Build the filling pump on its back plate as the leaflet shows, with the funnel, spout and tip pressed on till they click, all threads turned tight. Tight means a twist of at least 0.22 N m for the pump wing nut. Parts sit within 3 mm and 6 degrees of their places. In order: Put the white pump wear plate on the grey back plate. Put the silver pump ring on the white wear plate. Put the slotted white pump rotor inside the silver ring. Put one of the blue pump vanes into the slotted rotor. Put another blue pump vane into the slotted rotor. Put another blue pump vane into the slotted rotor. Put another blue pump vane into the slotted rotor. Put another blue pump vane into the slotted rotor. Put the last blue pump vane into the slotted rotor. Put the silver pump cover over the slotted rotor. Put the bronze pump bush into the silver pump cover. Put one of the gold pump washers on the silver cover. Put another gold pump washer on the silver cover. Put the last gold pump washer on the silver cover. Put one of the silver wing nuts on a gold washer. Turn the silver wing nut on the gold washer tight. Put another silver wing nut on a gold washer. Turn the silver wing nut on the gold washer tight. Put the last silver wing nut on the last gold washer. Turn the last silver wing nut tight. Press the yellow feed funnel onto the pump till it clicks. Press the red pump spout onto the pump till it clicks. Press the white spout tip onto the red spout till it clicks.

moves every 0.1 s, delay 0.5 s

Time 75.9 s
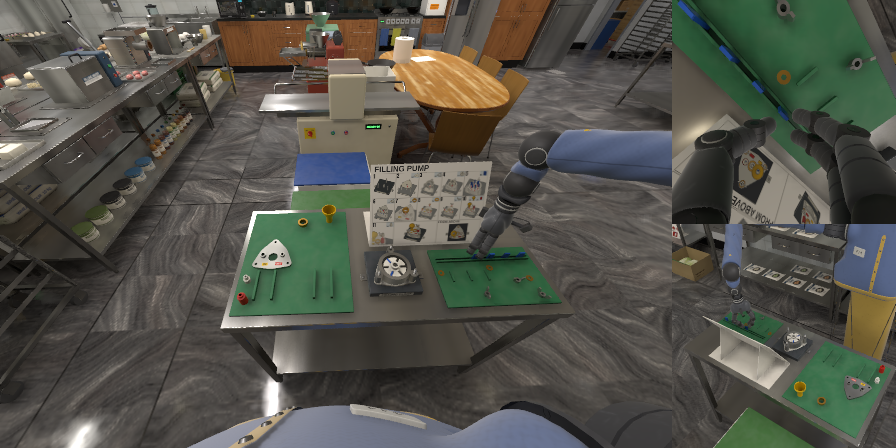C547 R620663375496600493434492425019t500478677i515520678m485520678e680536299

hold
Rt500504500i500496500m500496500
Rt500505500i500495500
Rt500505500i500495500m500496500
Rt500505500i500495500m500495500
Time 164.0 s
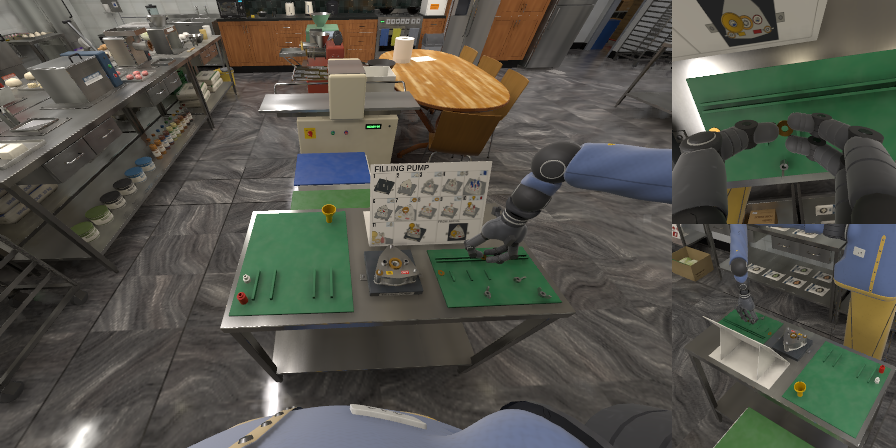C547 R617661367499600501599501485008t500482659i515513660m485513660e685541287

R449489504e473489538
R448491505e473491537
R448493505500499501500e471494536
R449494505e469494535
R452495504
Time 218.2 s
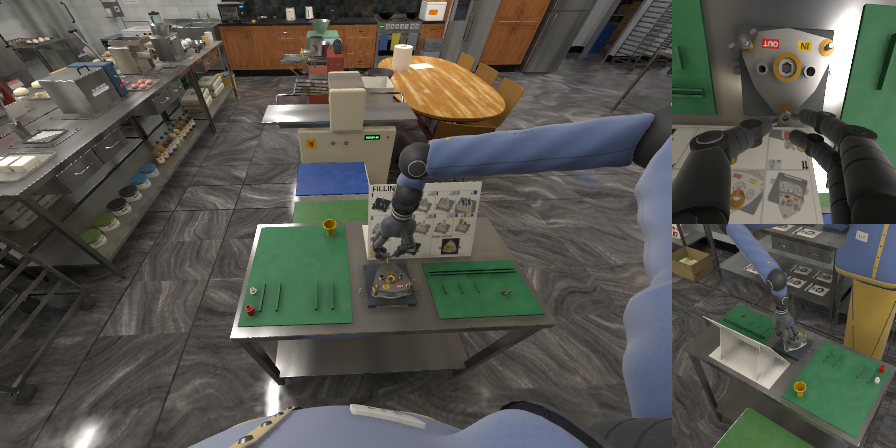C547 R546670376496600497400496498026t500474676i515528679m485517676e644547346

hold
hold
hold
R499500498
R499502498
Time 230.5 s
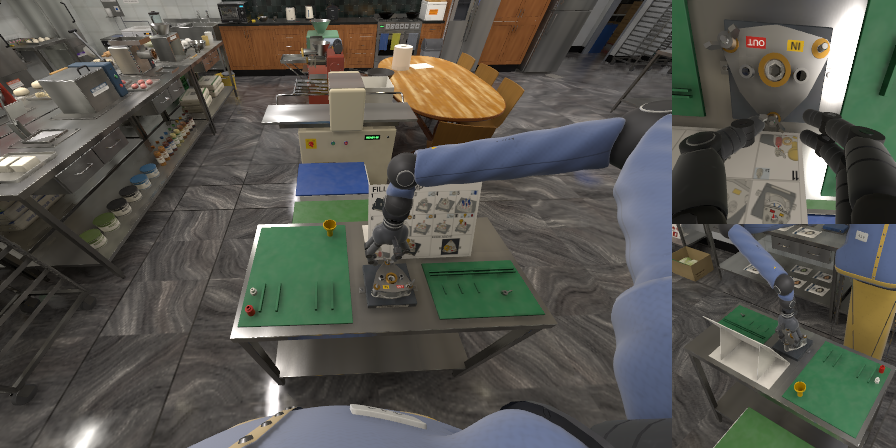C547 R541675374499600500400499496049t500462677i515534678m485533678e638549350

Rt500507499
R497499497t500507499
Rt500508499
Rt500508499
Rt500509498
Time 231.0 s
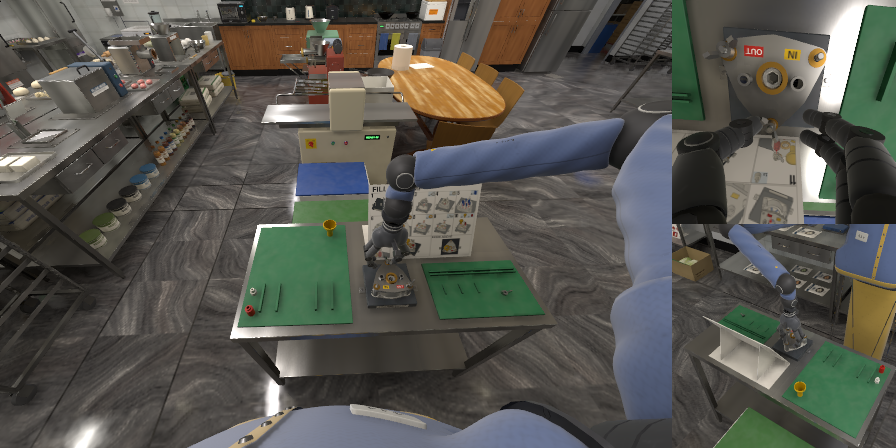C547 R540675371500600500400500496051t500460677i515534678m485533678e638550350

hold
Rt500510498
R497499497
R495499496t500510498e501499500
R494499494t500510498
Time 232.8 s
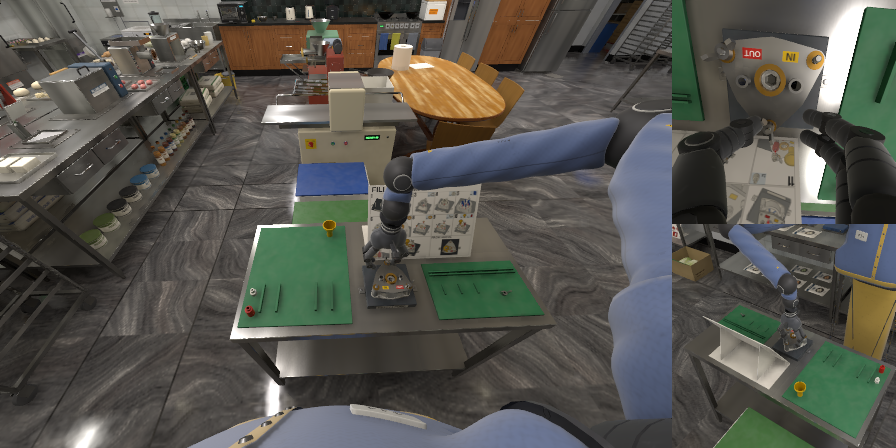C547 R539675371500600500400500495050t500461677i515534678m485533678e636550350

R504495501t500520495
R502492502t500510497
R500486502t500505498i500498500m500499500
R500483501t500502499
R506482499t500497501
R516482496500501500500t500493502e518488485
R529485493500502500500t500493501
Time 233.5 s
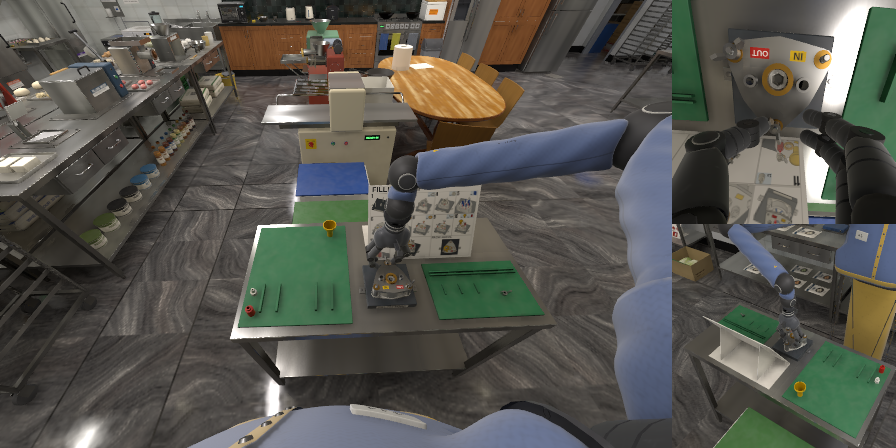C547 R542675371500600500400500496040t500471676i515534678m485533678e639550349

R540488492500503500500t500495501
R547493490500503500500
R550497490500503500500e539499459
R551500490499504500500
R551501490499504499500
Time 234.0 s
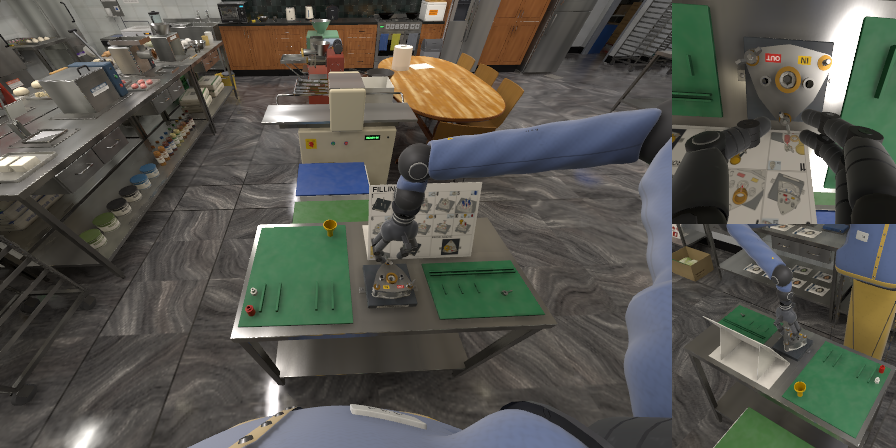C547 R548666371499600500400499497040t500470676i515532678m485533678e644544345

R551503490500504499500
R552504490500504499500e532506453
R552506489500504499500e528505454
R551506489500504499500e526506454
R551507490500504499500e524508454
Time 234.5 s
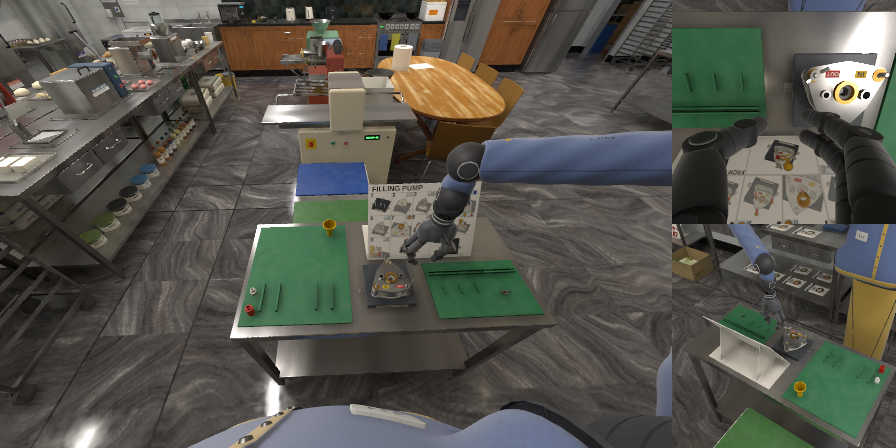C547 R575664367499600499400499504043t500467676i515532678m485532678e665543324

R551509490500504500500e521509454
R550510490500504500500e519508455
R550510490501503499500e515507459
R549512490501503499500
R548514490500504499500
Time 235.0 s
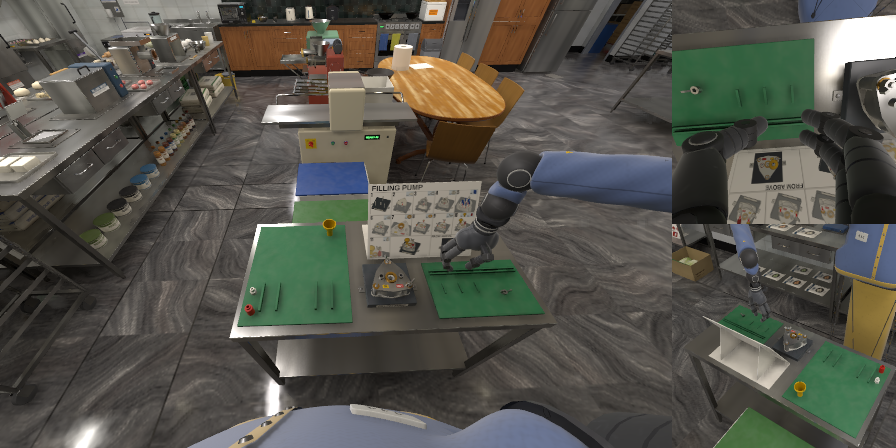C547 R604667362499600499401499511043t500467676i515532678m485532678e680546299

R541514492500503499500
R534514493500502499500
R526514494
R518512495501501499500
R510510497
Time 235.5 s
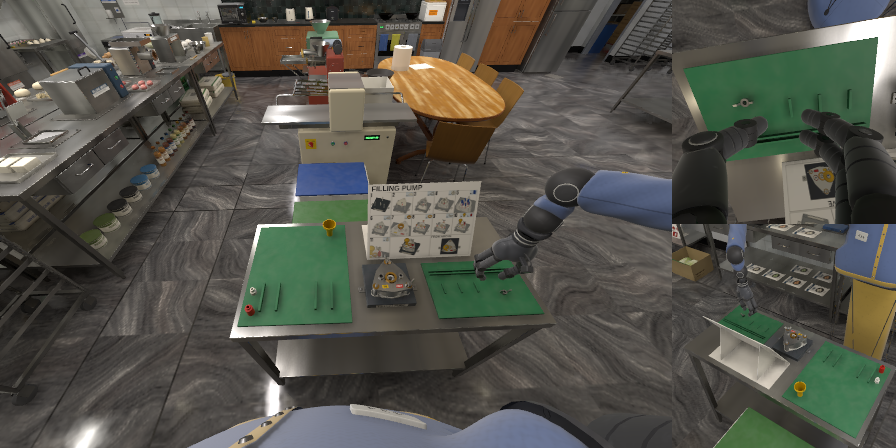C547 R632675357498600500402499518043t500467676i515532678m485532678e690550276

R504508498
R501503499
hold
hold
hold
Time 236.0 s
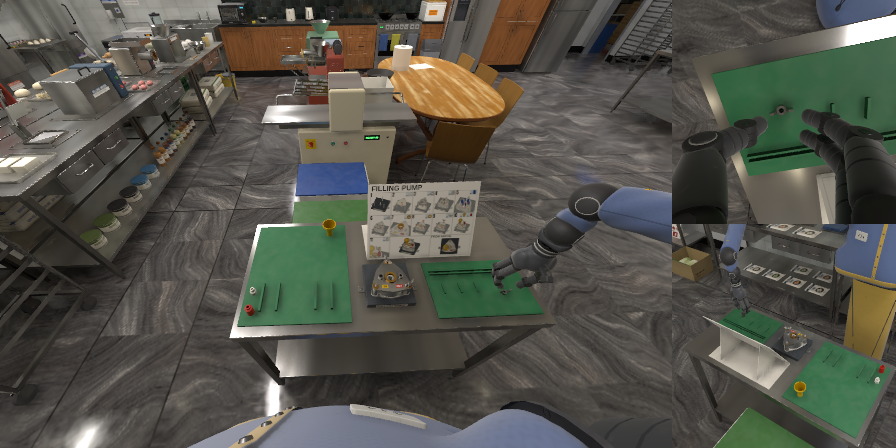C547 R647683354499600500402499521043t500467676i515532678m485532678e692553266

hold
hold
hold
R498498500
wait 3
R499504499
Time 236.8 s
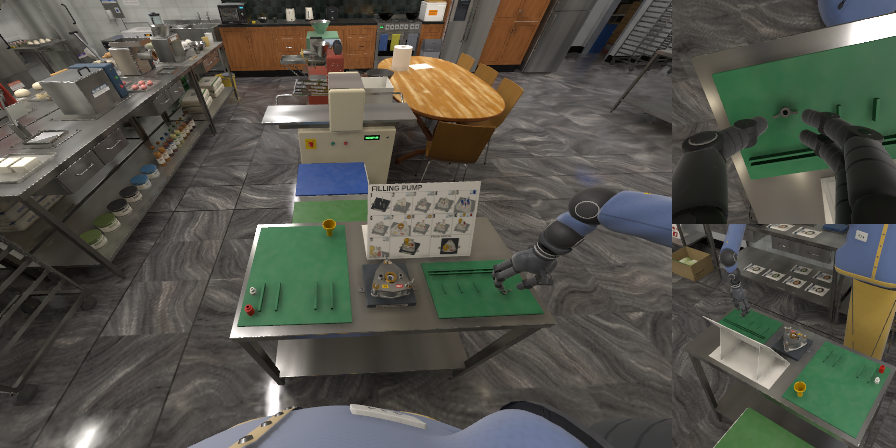C547 R648685354499600500402499521043t500467676i515532678m485532678e692553265

R499509499
R499510499
R498509500
R498507500
R499505499
hold
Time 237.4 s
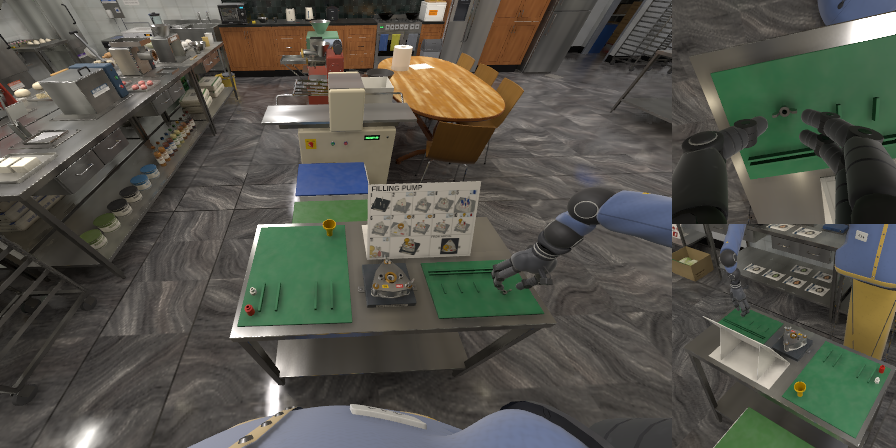C547 R648685354499600500402499521043t500467676i515532678m485532678e692553266

hold
R499498499t500504500i500497500m500496500
Rt500505500i500491500m500490500
Rt500505500i500496500m500496500
Rt500505500i500496500m500495500
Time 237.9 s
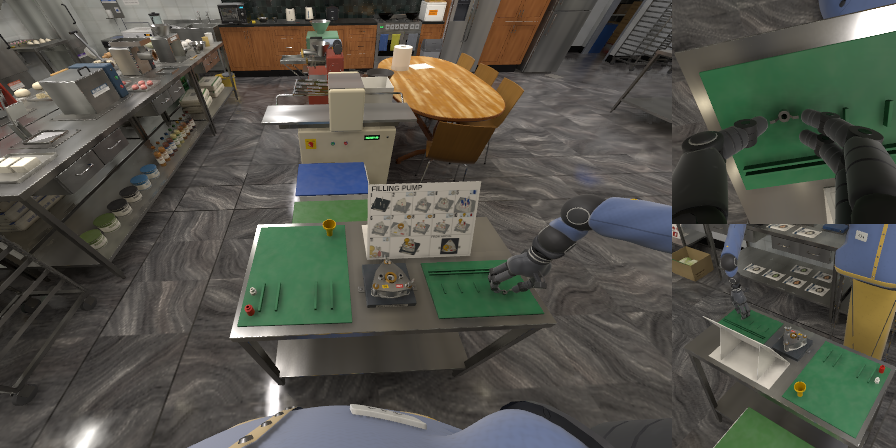C547 R648691354500600500402500521043t500467676i515532678m485532678e691554268

Rt500502500i500499500m500499500
Rt500506498i500495499m500496499
Rt500510497i500491498m500494498
Rt500510496i500490497m500493498
R499498499t500510497i500488497m500494499
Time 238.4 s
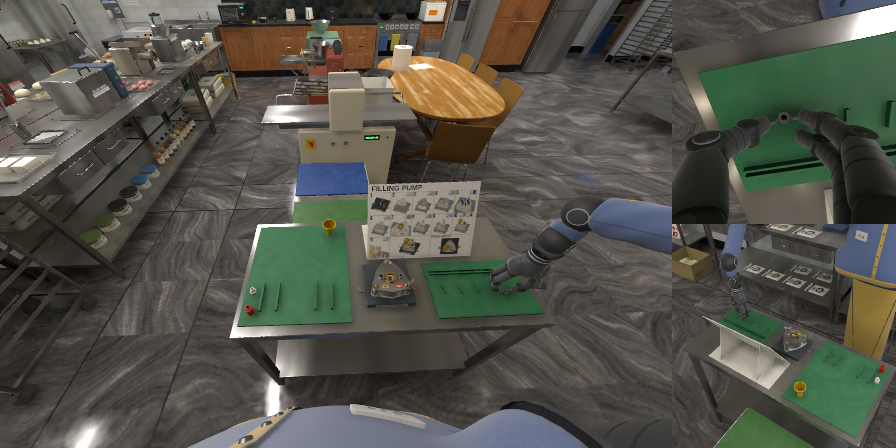C547 R648691354499600500402499521034t500470677i515527678m485526678e691554268

R499495499m500496499
R499491499i500486496
R499488499
R498487498m500499500
R498489498
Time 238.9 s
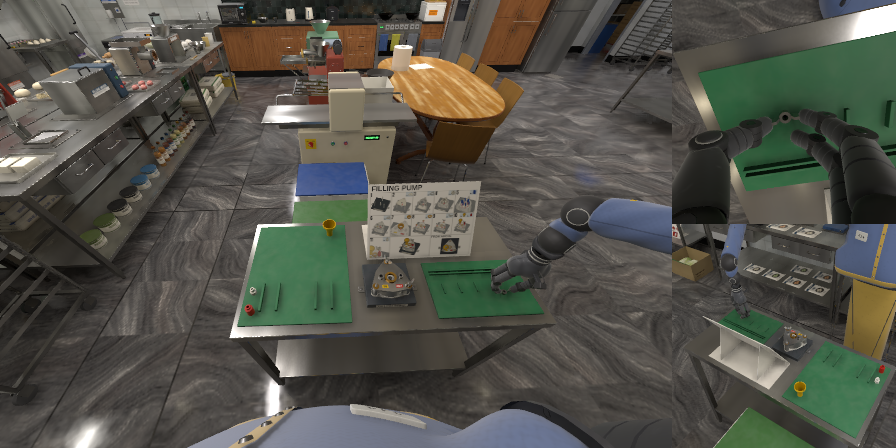C547 R648691354499600500402499521027t500474676i515528678m485519676e691554268

R499491499
hold
R499497500
hold
hold
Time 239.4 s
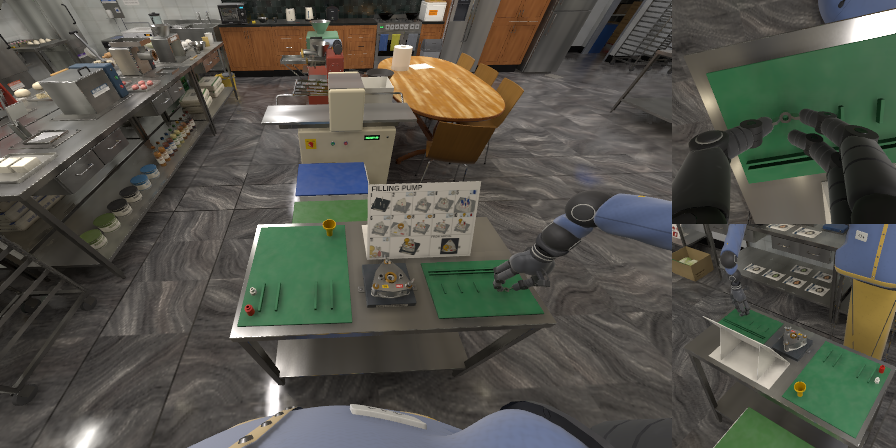C547 R648687354499600500402499521025t500474676i515529678m485516675e692554266

R497492499
R494486499500499500500e501496499
R487481499e501494501
R478478498
R468478498499499500500
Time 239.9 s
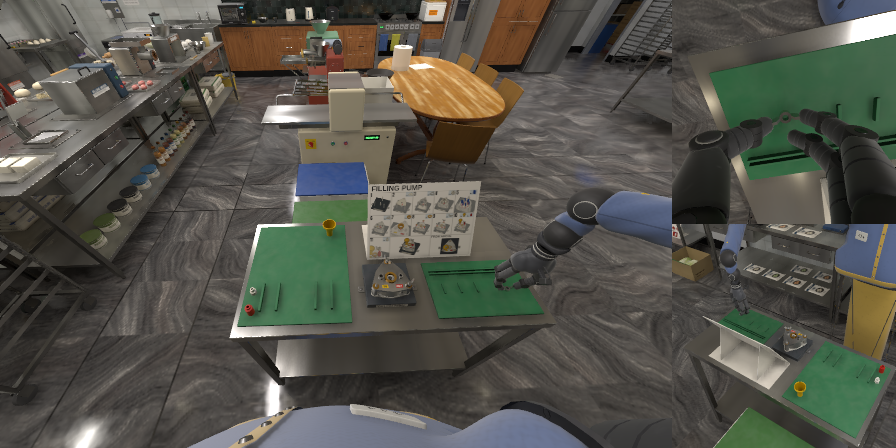C547 R648685354499600500402499521025t500474676i515529678m485516676e692554266

R459478499499498501500
R453480499500497501500
R451482498500497500500
R450484498499497500500e490492531
R449485498499497501500e489491533
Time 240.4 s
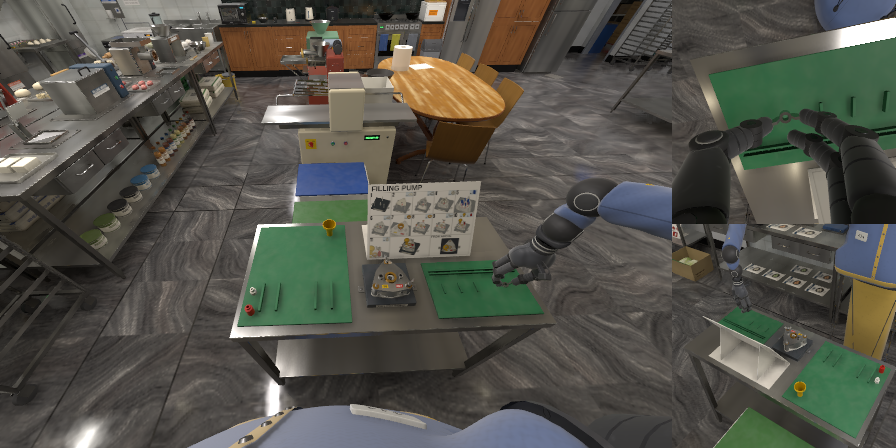C547 R641677354499600500402499520025t500474676i515529678m485516676e692552266

R449487498499497501500e488492534
R449489498499497501500e487493535
R448491498499496501500e483496538
R448491498500496501500e481495538
R449491498500497501500
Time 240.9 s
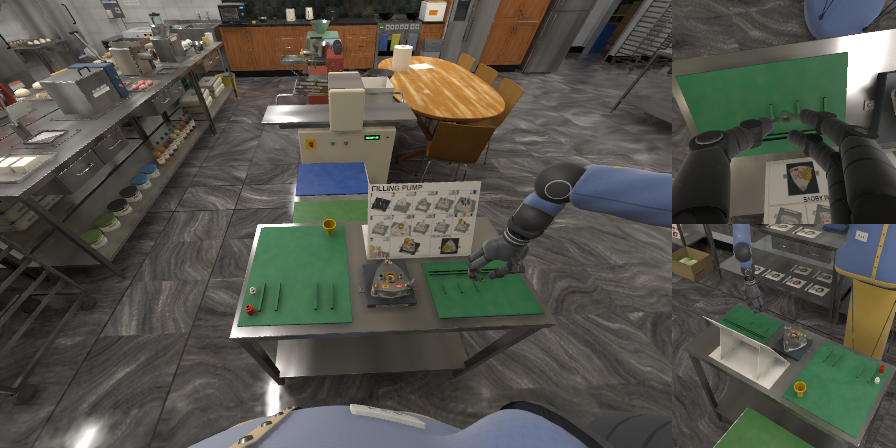C547 R615667354499600500401499515025t500474676i515529678m485516676e688548279

R447492499500497501500
R448495498499497501500
R447495498499497501500e472496541
R448497499500496501500e468496541
R448498498500496501500e465499540
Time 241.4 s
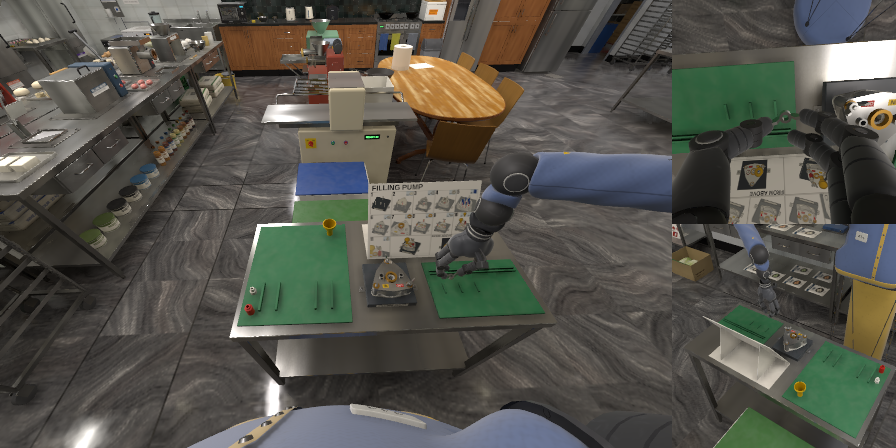C547 R588662353498600499400498508025t500474676i515529678m485516676e679544301

R449500498500497501500i500485496e466501537
R451503498500498501500e467503534
R456505498500498501500
R464508498500498501500
R473509498
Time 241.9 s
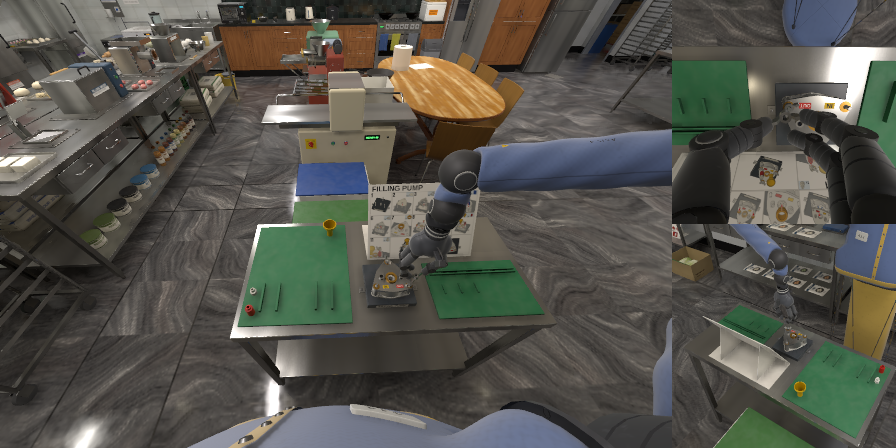C547 R560661353498600498400498502025t500474676i515529678m485516676e662542327

R481511498500499501500
R489510499
R495507499
R498503499
hold
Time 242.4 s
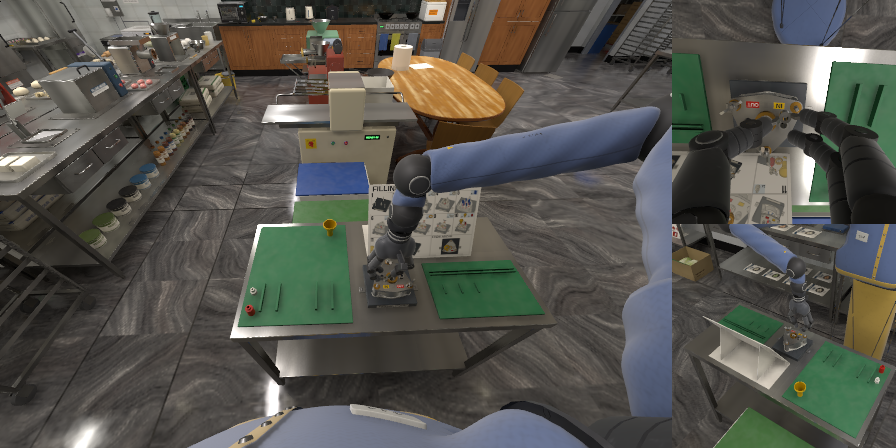C547 R537664352497600498400497498025t500474676i515528678m485516676e642543347

hold
hold
hold
hold
hold
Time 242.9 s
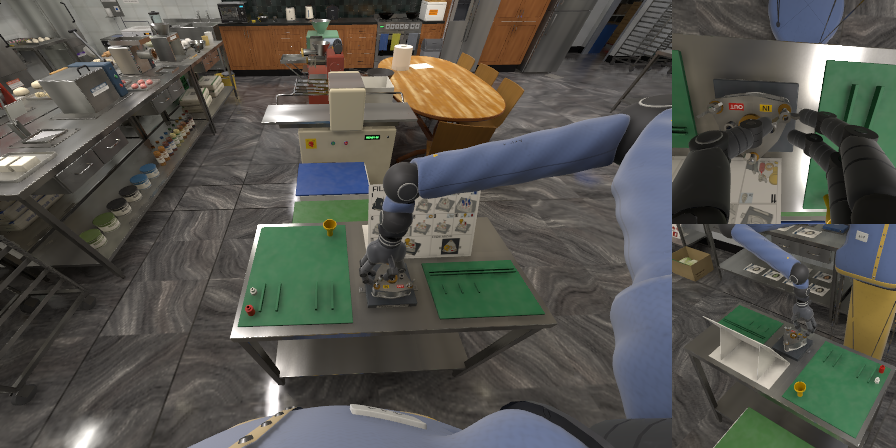C547 R533668352496600498400496497025t500474676i515528678m485516676e637548351

R499499498
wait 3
R499501499
R499504498t500508498i500484495
R499504498
R499503498e501500499
R499502499
R499502499
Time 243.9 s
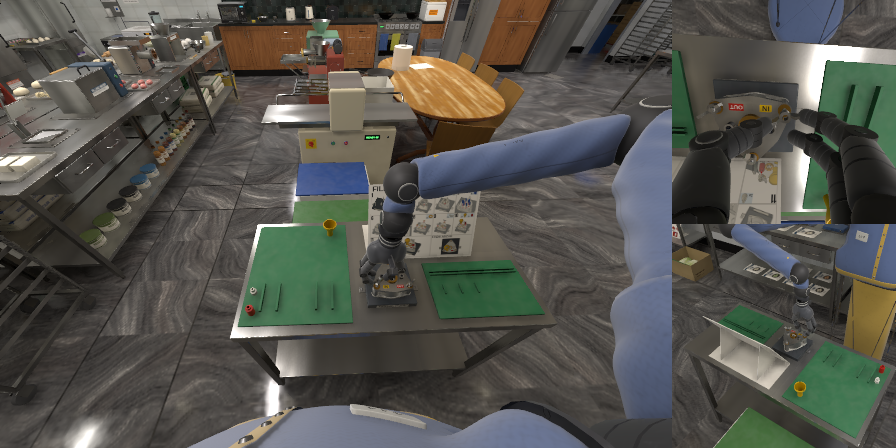C547 R533669352496600498400496497025t500474676i515528678m485516676e637548351

hold
hold
hold
hold
hold
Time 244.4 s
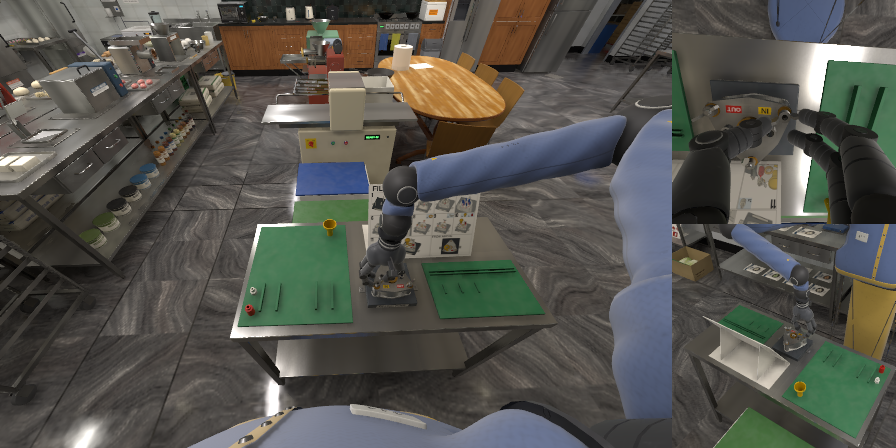C547 R533671352496600498400496497026t500473676i515527678m485516676e637548351

R499500499
R499502499
R499503499
R499502499t500507498i500489497
R499501499t500502499i500496499
Rt500499500i500501500m500501500
Rt500497500i500502500m500502500
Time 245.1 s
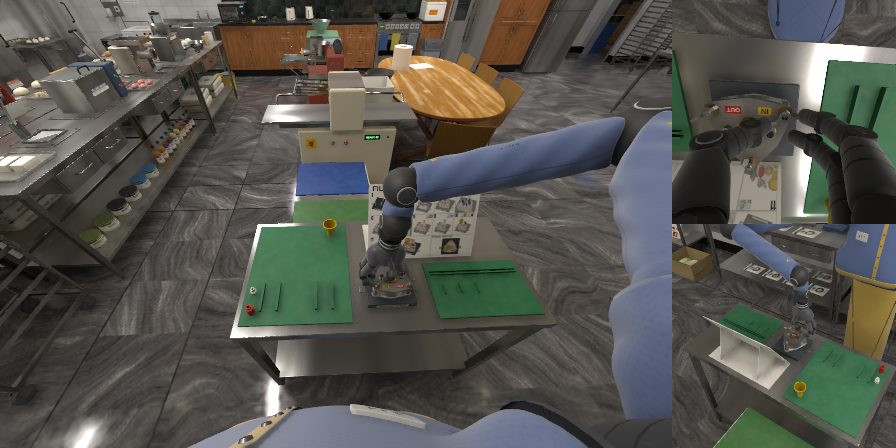C547 R533672352496600498400496497026t500473676i515527678m485516676e637549351

Rt500496500i500503500m500504500
Rt500495500i500503500m500505500
Rt500495500i500506499m500513501
Rt500496500i500503500m500513502
Ri500501500m500510502
Ri500499500m500505501
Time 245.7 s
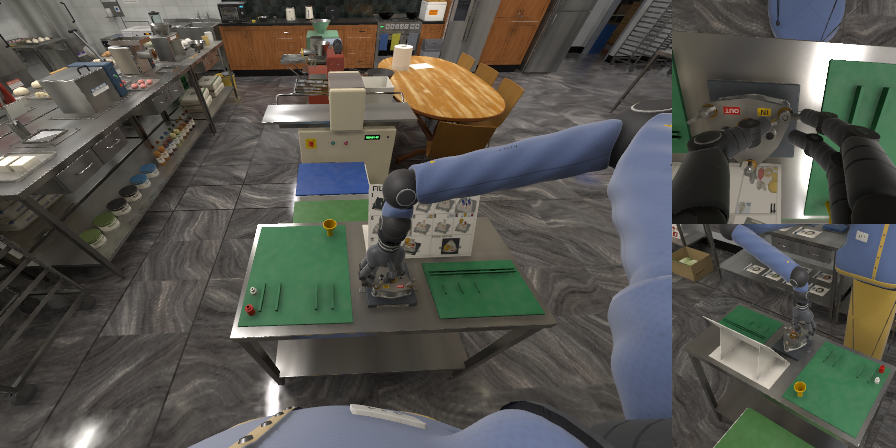C547 R533673352496600498400496497030t500471676i515530678m485517676e637550351

R498498500m500503501
R492498507501500498500
R485498513502499497500
R480498510502499497500
R479499502
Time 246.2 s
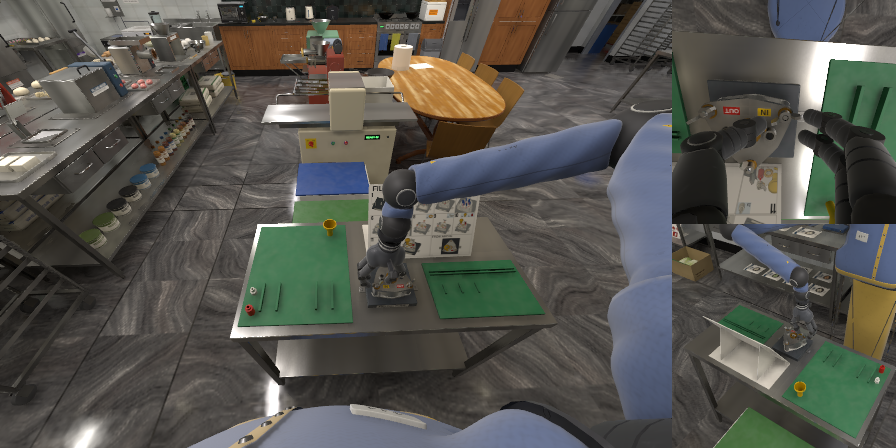C547 R533673352496600498400496497045t500465676i515534678m485531677e637550351

R485500496
R494501493
R505500492
R512499491
R511499488
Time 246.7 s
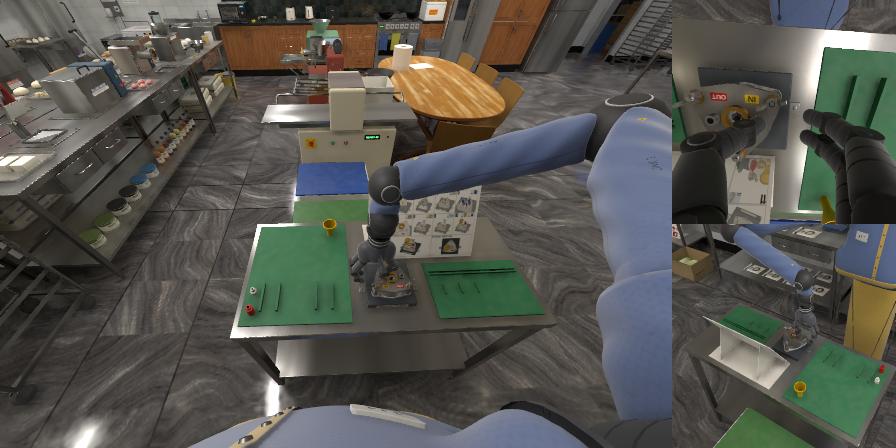C547 R527673356499600500400499496046t500465676i515534678m485533678e629549356

R507500484e510501495
R500500482e503499499
R494499482t500498501
R488499485
R484499489
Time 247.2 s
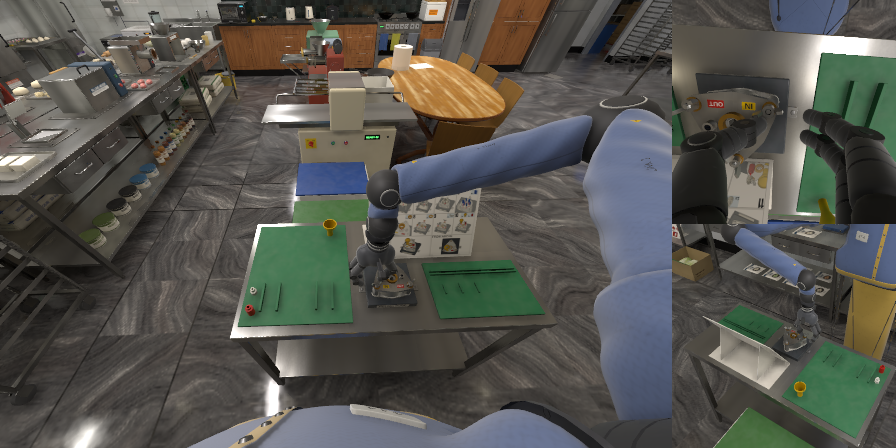C547 R528673353499600500400499496045t500466676i515534678m485533678e628550357

R481498497t500502500
R481498503t500504499
R484499509
R489499514t500505499
R496499518t500504499e495477502
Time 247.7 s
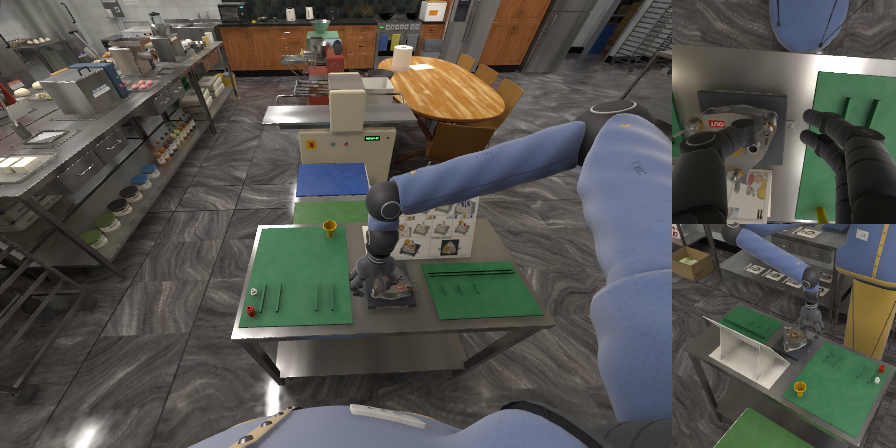C547 R526675345500600500400500496049t500462677i515534678m485533678e626553358

R502499517e502476499
R508498515e514492493
R514498510e520497490
R517499503t500497501
R517500496500500500500
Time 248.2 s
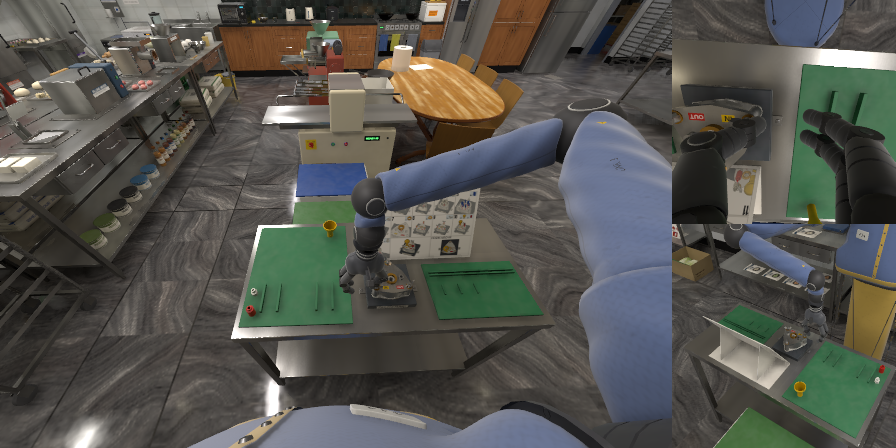C547 R519675349500600499400500497045t500466676i515534678m485533678e619553362

R514499490t500495501
R509499485t500495501
R503499483t500495501
R497499482t500496501
R491499484
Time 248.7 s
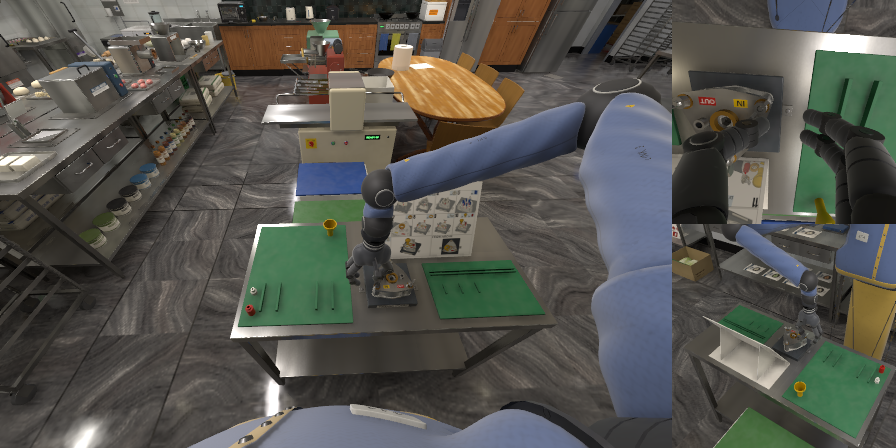C547 R525673354499600500400499497042t500469676i515534678m485533678e623544360

R486499488
R482499494t500502500
R481499500t500503499e485499508
R484499506t500505499
R486499511t500506499
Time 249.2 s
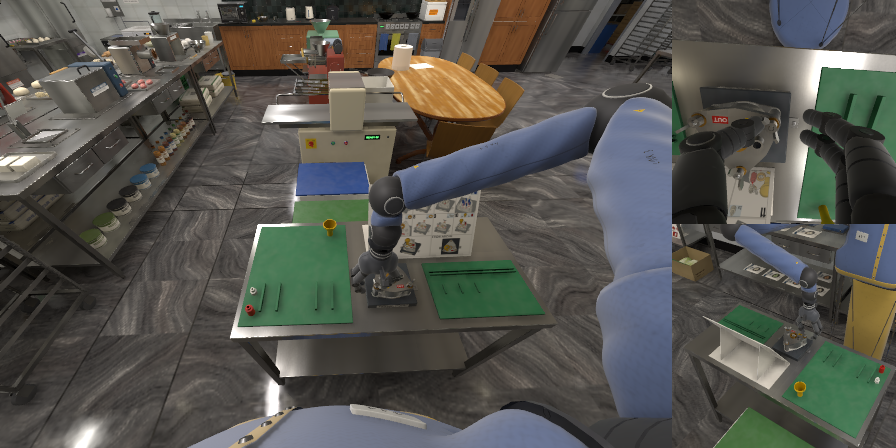C547 R528674347499600500400499496049t500462677i515534678m485533678e626546358

R493499517t500506499
R500499520t500505499
R507499516
R512499511
R516499505t500498501
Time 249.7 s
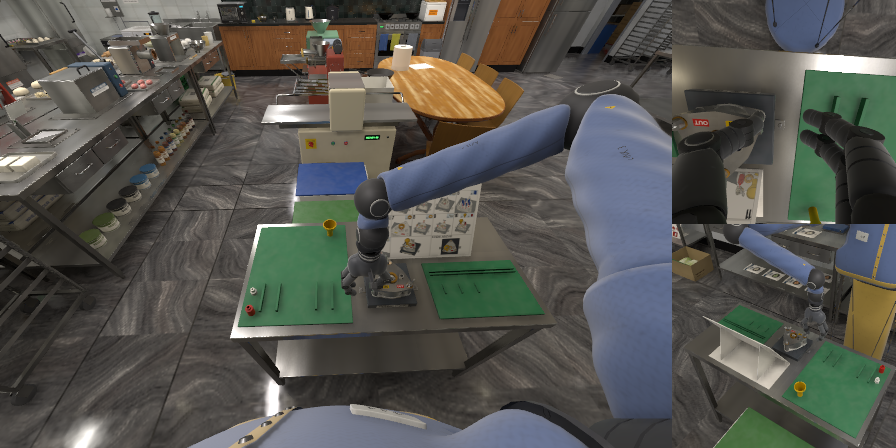C547 R520674346500600499400500497050t500461677i515534678m485533678e618546363

R517500499t500496501
R515500493t500494501e518500490
R512499488t500493501e514498492
R506499490t500494501
Rt500495501
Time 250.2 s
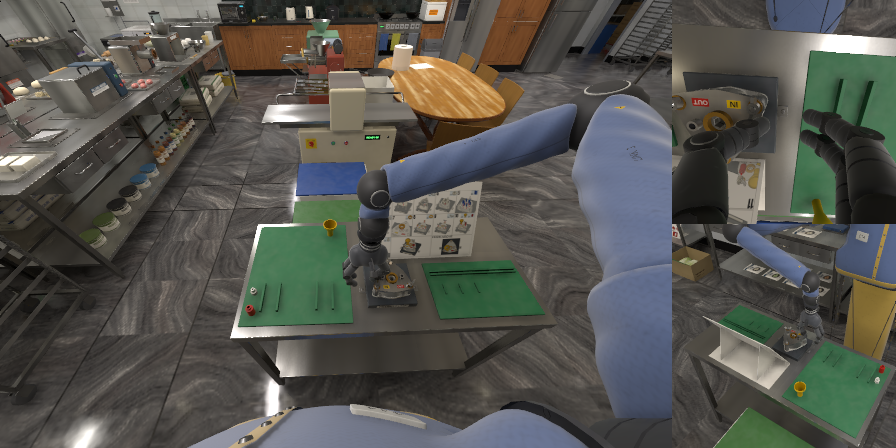C547 R523674354499600499400499497041t500470675i515534678m485533678e621545361

Rt500497501
hold
R499499498
R499499491t500500501
R498499484t500501500
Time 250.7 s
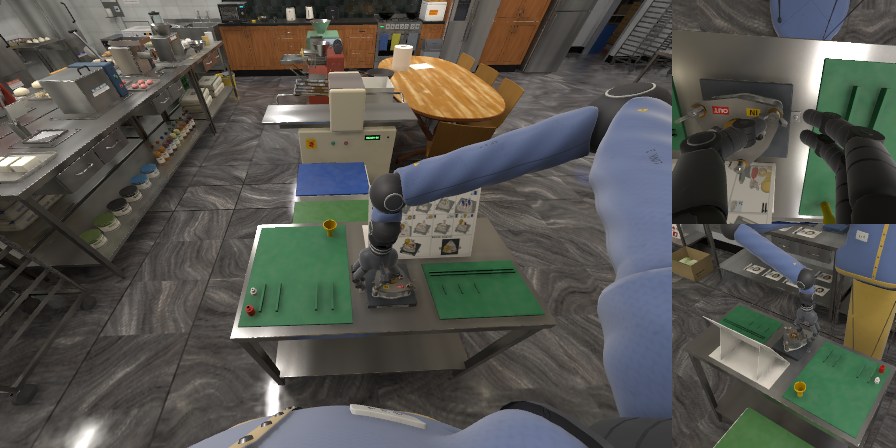C547 R529674351499600500400499497047t500464676i515534678m485533678e627545357

R493499483
R487499486t500502499
R483498492t500503499
R481498498
R482499504t500505499
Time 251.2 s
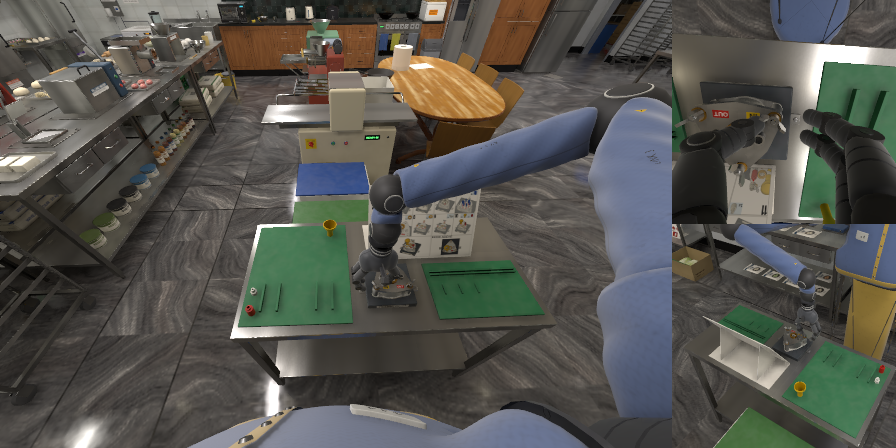C547 R529674349499600500400499496049t500462678i515534678m485533678e627545357

R485499509
R491499515t500506499e498497501
R497499518
R504499516
R510499513
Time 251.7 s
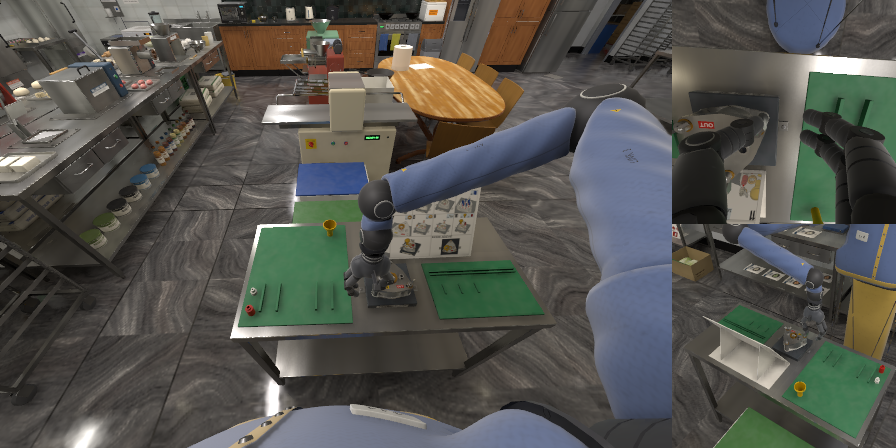C547 R522674345500600500400500497049t500462677i515534678m485533678e620547361

R515499508t500498500
R517499502
R516500495t500495501
R514500489t500494501
R508499484t500494501e511499494
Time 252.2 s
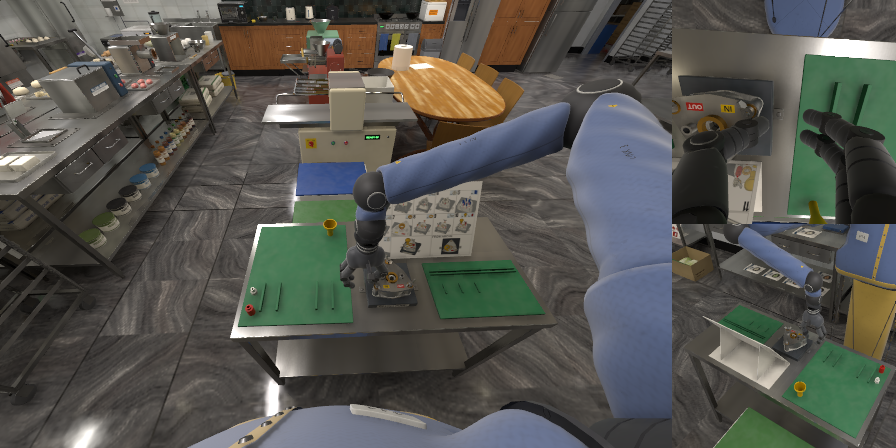C547 R521674353500600499400500497042t500469676i515534678m485533678e618545362

R502499482t500494501
R495499482
R489499483
R484499489
R482499495t500502500
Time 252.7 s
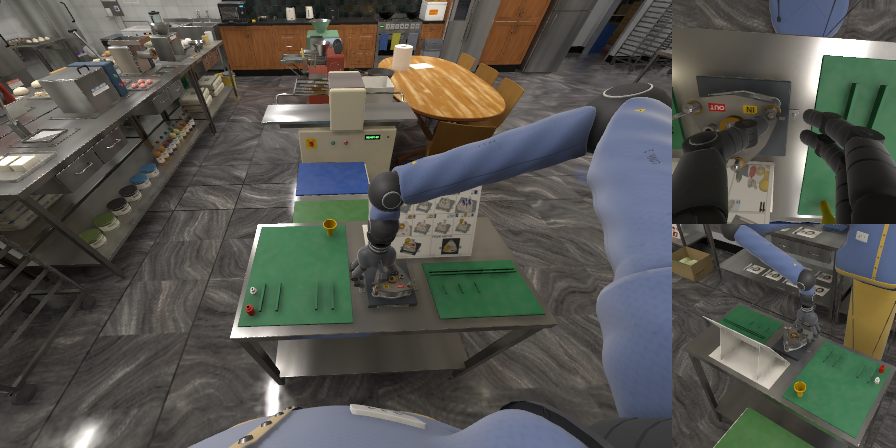C547 R528674351499600500400499497044t500467676i515534678m485533678e627545358

R482499502t500504500
R484499507t500505500
R488499513t500507499
R493499518t500507499e503498499
R501500519t500505499e508497496
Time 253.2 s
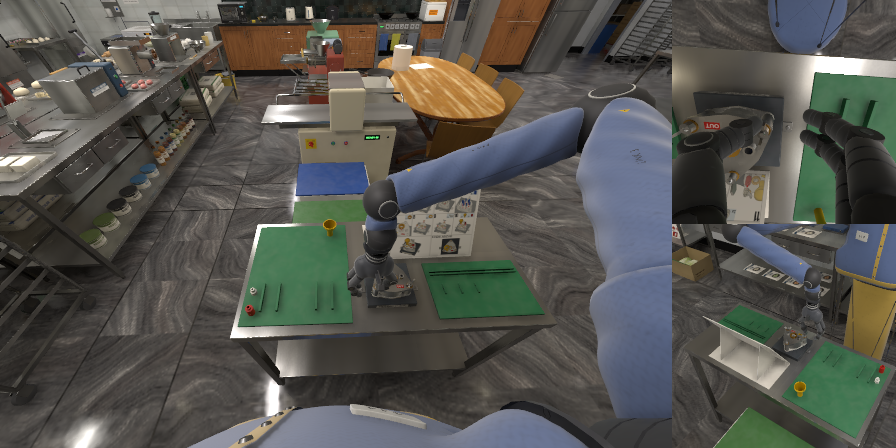C547 R524674345500600500400500496051t500460677i515534678m485533678e623546360

R508499516e514498493
R514499510e520499490
R516499504t500497501e521501489
R510499501t500496501e513501493
Rt500495501e506500497
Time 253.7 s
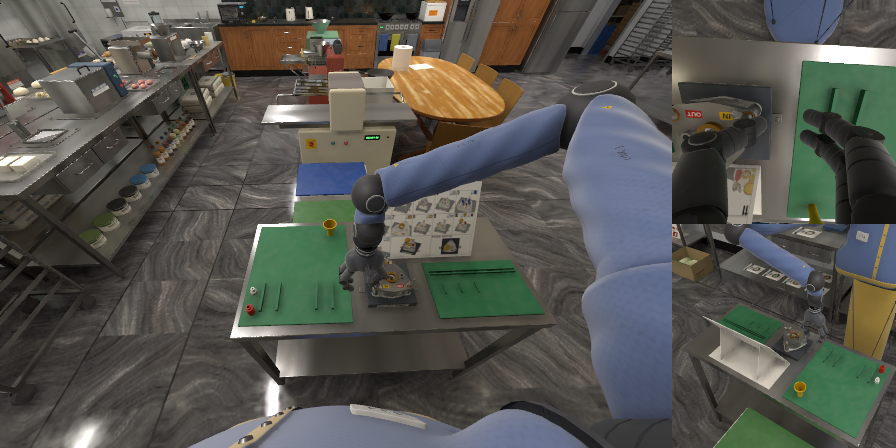C547 R519674351500600499400500497044t500467676i515534678m485533678e617546363

Rt500494501
Rt500494501
Rt500494501
hold
hold
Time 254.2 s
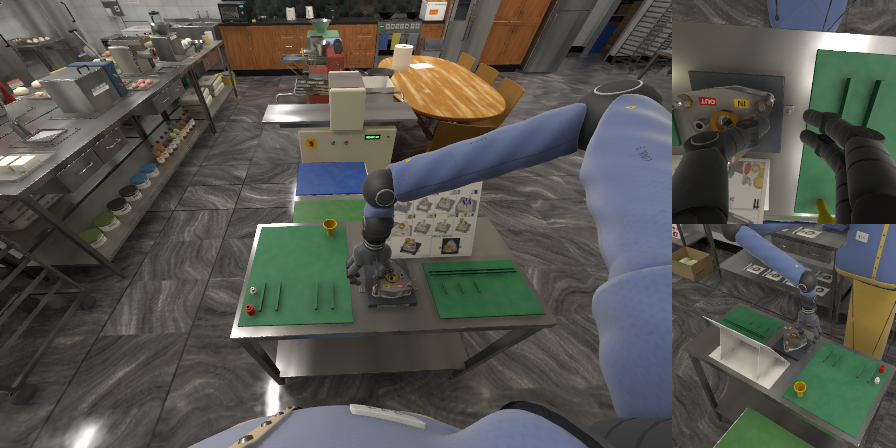C547 R525674355499600499400499497042t500469676i515534678m485533678e623545360

hold
hold
hold
R506499495
R511499491
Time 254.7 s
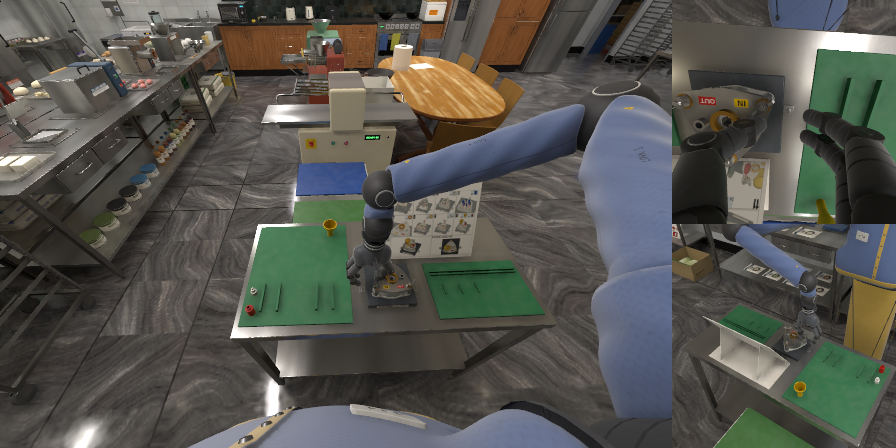C547 R525674354499600500400499497046t500465677i515534678m485533678e623545360

R509499487
R504499485
R500499486
R497499488
R496499489
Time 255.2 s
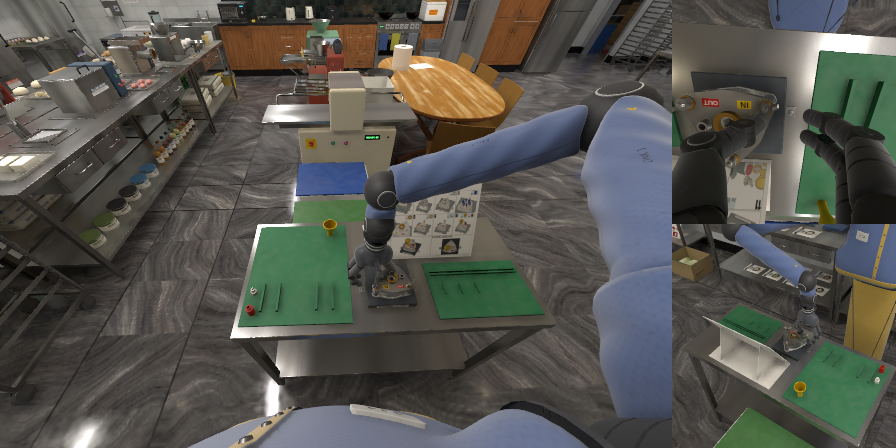C547 R527674353499600500400499497046t500465677i515534678m485533678e625545359

R496499489t500501500
hold
Rt500504499
Rt500505499
Rt500506499
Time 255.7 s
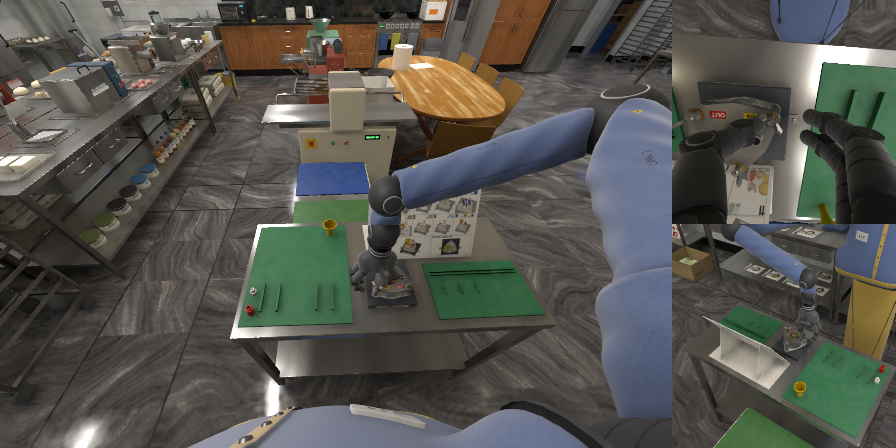C547 R528674349499600500400499496049t500462677i515534678m485533678e626546357

Rt500507499
Rt500508499
Rt500509499
Rt500510498
Rt500510498
Rt500510498
R501499498t500511498
